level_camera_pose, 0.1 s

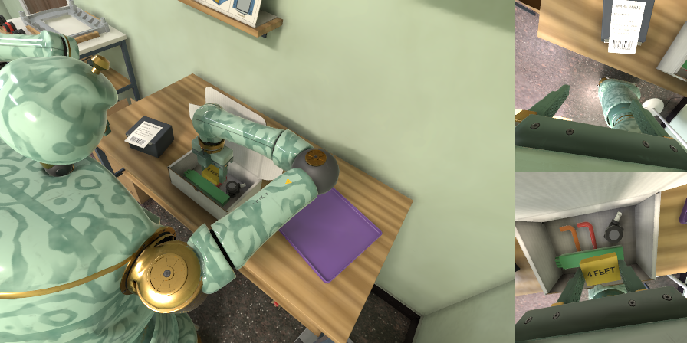R -63 658 527, 2 100 1, 83 -1 -56, 59. L -419 569 613, 0 100 0, 87 0 -49, 110. Base. Camera 779, 8 77 64, 99 -11 0
R484665382502600501583499444059 L395642403500600500587500451110 B500500500

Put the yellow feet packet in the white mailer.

R477672386501600501580500440057
